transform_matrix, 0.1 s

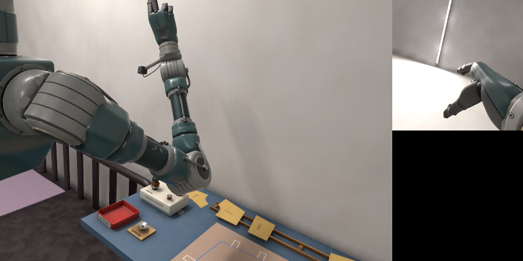R 558 -24 1572, 74 39 55, -64 15 75, 96, tips 15 -12 123, 24 105 124, 6 106 125, -10 40 66, -22 39 60. Base. Camera -248 -533 1471, 88 37 -29, 41 -90 11
matrix: -0.204 -0.643 0.738 0.558 0.910 0.153 0.386 -0.024 -0.361 0.750 0.554 1.572; gripper: 0.096; thumb: 0.015 -0.012 0.123; index: 0.024 0.105 0.124; middle: 0.006 0.106 0.125; ring: -0.010 0.040 0.066; little: -0.022 0.039 0.060
base: 0.000 0.000 0.000

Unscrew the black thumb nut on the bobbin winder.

matrix: -0.255 -0.464 0.848 0.592 0.799 0.394 0.455 0.018 -0.545 0.794 0.270 1.528; index: 0.024 0.106 0.124; middle: 0.005 0.106 0.125; ring: -0.010 0.041 0.067; little: -0.021 0.039 0.061
